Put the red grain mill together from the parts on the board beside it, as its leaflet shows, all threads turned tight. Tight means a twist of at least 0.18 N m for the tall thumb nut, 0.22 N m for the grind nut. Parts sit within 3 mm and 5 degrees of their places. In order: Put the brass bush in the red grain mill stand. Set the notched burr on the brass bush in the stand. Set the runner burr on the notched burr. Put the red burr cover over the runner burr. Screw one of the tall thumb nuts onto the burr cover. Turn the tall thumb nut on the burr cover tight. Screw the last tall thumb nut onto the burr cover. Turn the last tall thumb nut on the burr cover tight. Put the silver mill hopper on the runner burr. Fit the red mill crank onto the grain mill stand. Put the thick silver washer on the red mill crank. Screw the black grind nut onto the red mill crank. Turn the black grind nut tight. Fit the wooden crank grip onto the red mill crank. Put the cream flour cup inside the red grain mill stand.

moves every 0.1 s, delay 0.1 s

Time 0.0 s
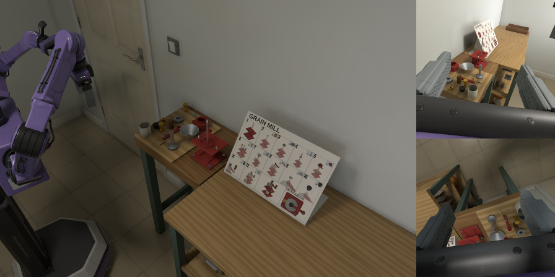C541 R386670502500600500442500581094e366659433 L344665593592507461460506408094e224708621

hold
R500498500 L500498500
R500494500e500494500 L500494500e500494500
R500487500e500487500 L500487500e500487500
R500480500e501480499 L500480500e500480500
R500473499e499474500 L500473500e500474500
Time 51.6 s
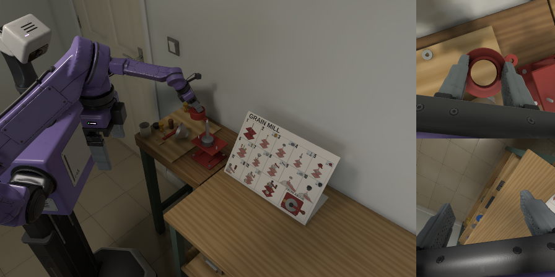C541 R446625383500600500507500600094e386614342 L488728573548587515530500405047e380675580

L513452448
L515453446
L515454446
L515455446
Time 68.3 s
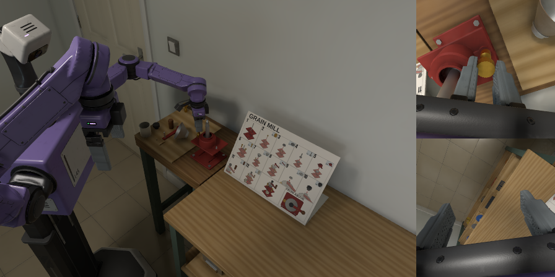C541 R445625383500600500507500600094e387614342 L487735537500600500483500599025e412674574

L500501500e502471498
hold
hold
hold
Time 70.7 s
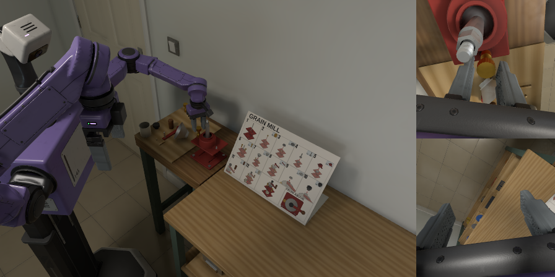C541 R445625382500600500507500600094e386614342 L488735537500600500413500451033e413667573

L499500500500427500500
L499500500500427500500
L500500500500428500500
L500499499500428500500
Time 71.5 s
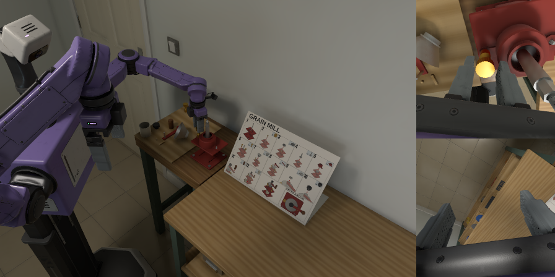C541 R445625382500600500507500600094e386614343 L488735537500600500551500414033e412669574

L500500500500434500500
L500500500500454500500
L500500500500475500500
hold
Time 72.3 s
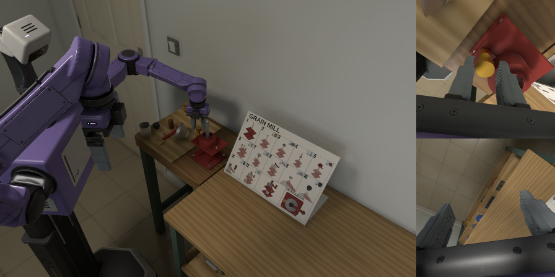C541 R445625382500600500507500600094e386614343 L488735537500600500597500478033e412670574

hold
hold
L500500500500507500500
L500500500500527500500
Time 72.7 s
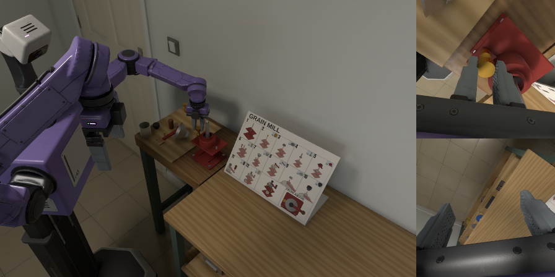C541 R445625382500600500507500600094e386614343 L487735537500600500597500478024e412670574

L500500500500548500500
L500500500500563500500
L500500500500570500500e501501500
L501500500500572500500
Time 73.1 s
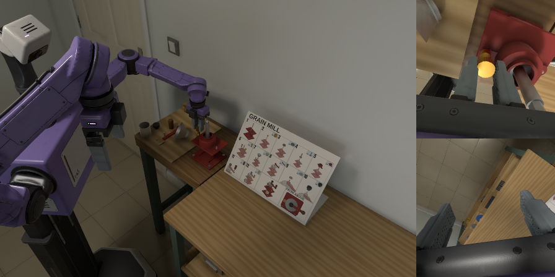C541 R445625382500600500507500600094e386614343 L487735537500600500575500434024e412669574

L501500500500573500500
L501500500500573500500
L501500500500573500500
L501500500500574499500
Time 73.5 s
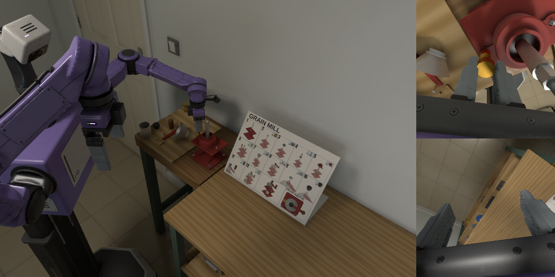C541 R445625382500600500507500600094e386614343 L487735537500600500505500400024e413669573

L501500500500574499500
L501500500500574499500
L501500500500573500500
L501500500500573500500
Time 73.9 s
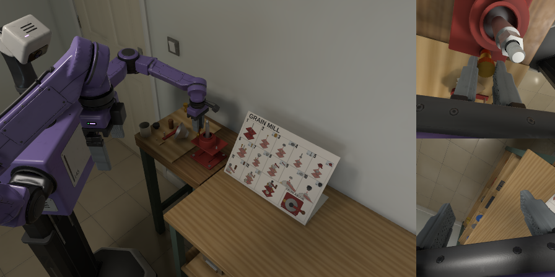C541 R445625382500600500507500600094e386614343 L487735537500600500432500427024e413668573

L501500500500573500500
L501500499500574500500e501501500
L501500499500574500500
L500500499500574500500
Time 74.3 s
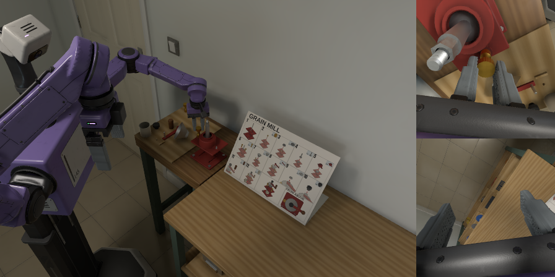C541 R445625382500600500507500600094e386614343 L487735537500600500400500498024e413667573

L500500499500573500500
L500500499500573500500
L500500499500568500500
L500500499500554500500
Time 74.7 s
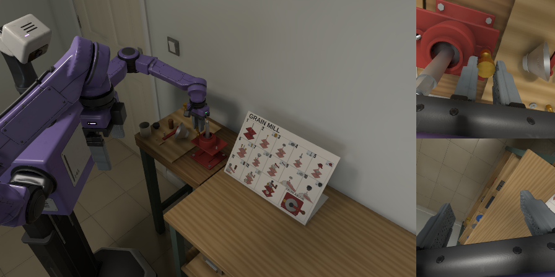C541 R445625383500600500507500600094e386614342 L487735537500600500429500570024e413667573

L500500499500539500500
L500500499500527500500
L500500499500522500500
L500500499500520500500
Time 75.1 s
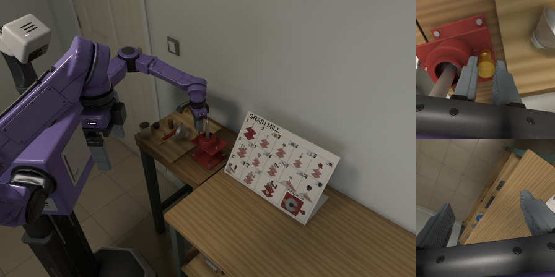C541 R445625383500600500507500600094e386614342 L487735537500600500466500594024e413666573

L500500499500520500500
L500500498500520500500e502485497
L500500499500515500500e503481496
L500500500
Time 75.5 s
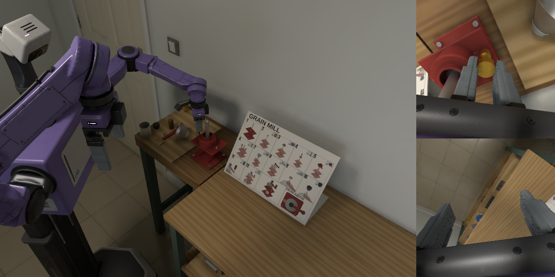C541 R445625383500600500507500600094e386614342 L488735537500600500490500600024e413663572

hold
hold
hold
hold
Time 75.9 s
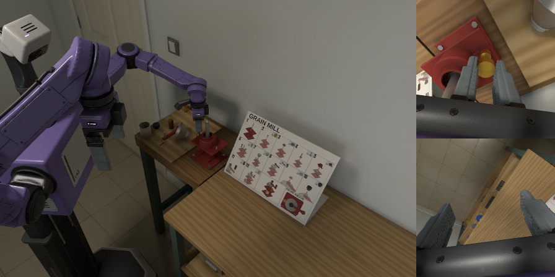C541 R445625382500600500507500600094e386614342 L488735537500600500493500600024e413661572

L500500500500500500510
L500500500500500500508
hold
hold
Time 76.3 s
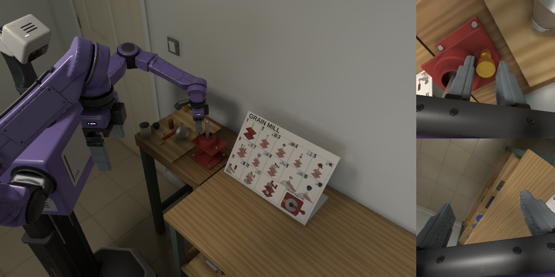C541 R445625382500600500507500600094e386614342 L488735537500600500493500600032e414661572

L500500500500494500500
L500500500500474500500
L500500500500452500500
L500500500500436500500
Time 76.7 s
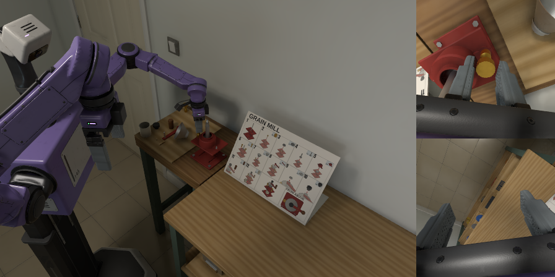C541 R445625382500600500507500600094e386614342 L488735537500600500479500598032e414661572

L500500500500430500500
L500499500500428500500
L500500500500427500500
L500500500500426500500
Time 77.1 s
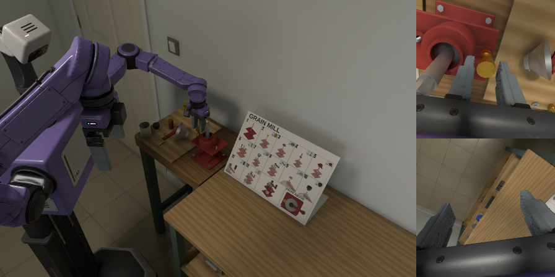C541 R445625382500600500507500600094e386614342 L488735537500600500418500557032e414662572

L500500500500426500500
L500500500500427500500
L500500500500427500500
L500500500500427500500
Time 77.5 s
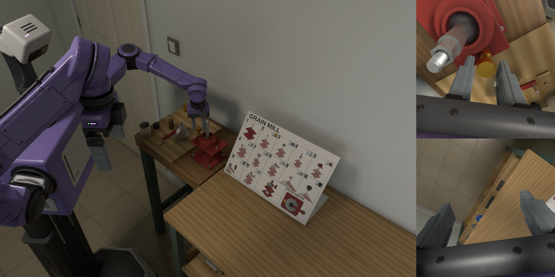C541 R445625382500600500507500600094e386614342 L488735537500600500402500481032e414662572

L500500500500427499500
L500500499500427499500
L500500499500426500500
L500500500500426500500
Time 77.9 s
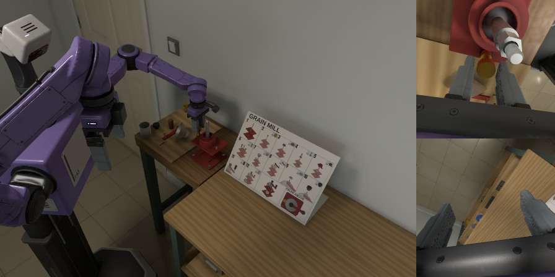C541 R445625382500600500507500600094e386614342 L488735537500600500454500411032e413663573

L500500500500426500500
L500500500500427500500
L499500500500427500500e499505501
L499500500500427500500
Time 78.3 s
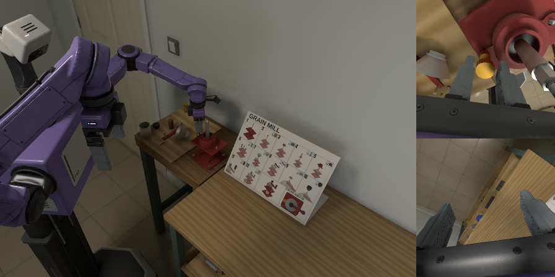C541 R445625382500600500507500600094e386614342 L488735537500600500532500405032e413664573

L499500500500427500500
L500500500500427500500
L500500500500433500500
L500500500500453500500
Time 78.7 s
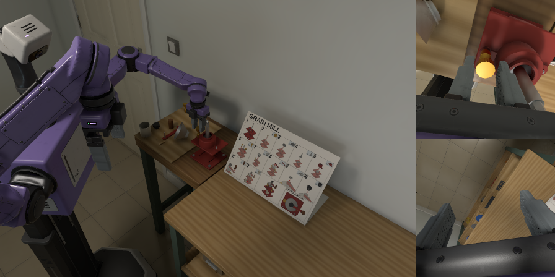C541 R445625382500600500507500600094e386614343 L487735537500600500586500448032e413665573

hold
L500500500500490500500
L500500500500497500483
hold
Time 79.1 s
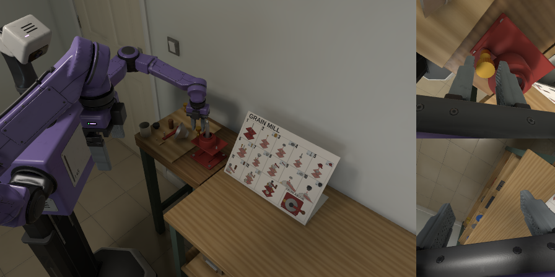C541 R445625382500600500507500600094e386614343 L487735537500600500597500477032e413666573

hold
hold
L500500500500507500500
L500500500500527500500
L500500500500548500500
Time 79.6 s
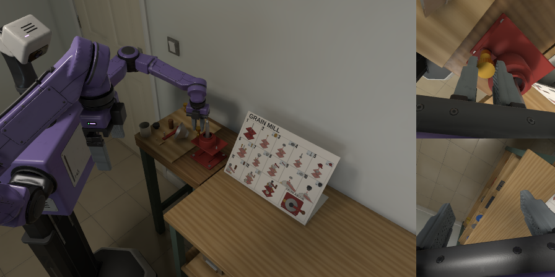C541 R445625382500600500507500600094e386614343 L487735537500600500597500477025e413666573

L500500500500563500500
L500500500500570500500
L500500500500572500500
L500500500500573500500e500499500
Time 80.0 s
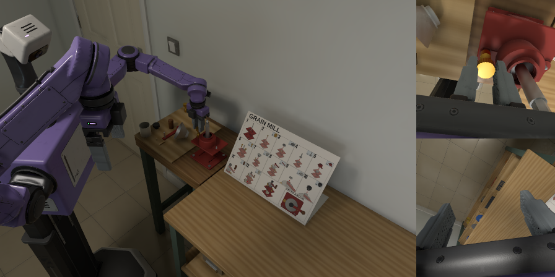C541 R445625382500600500507500600094e386614343 L487735537500600500568500427025e413665573

L500500500500574500500
L500500500500574500500
L500500500500574500500
L500500500500573500500
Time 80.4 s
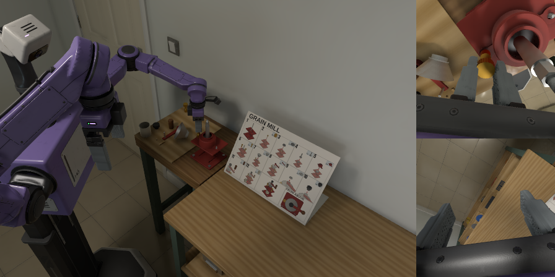C541 R445625382500600500507500600094e386614342 L487735537500600500495500400025e413664573

L500500500500573500500
L500500500500573500500
L500500500500574500500
L500500500500574500500
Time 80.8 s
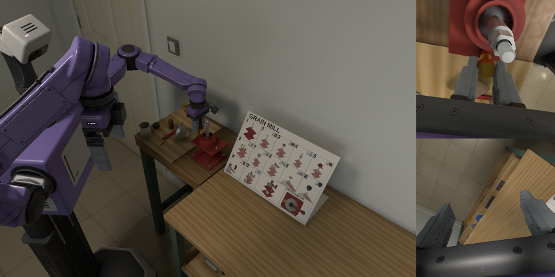C541 R445625382500600500507500600094e386614342 L487736537500600500425500434025e413663573

L500500500500574500500e500500500
L500500500500573500500
L500500500500573500500
L500500500500573500500
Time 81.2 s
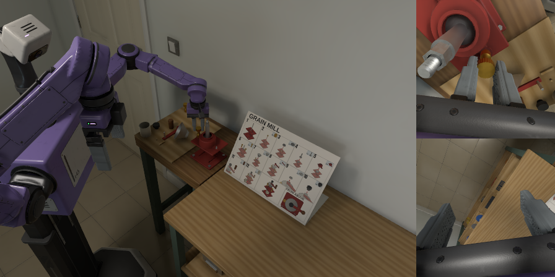C541 R445625382500600500507500600094e386614342 L487736537500600500400500509025e413662572

L500500500500574500500
L500500500500574500500
L500500500500574500500
L501500500500567500500
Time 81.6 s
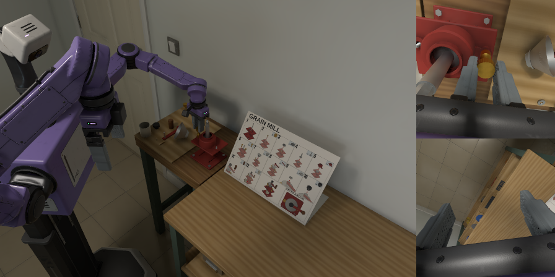C541 R445625382500600500507500600094e386614342 L487736537500600500445500584025e414661572

L501500500500547500500
hold
hold
hold
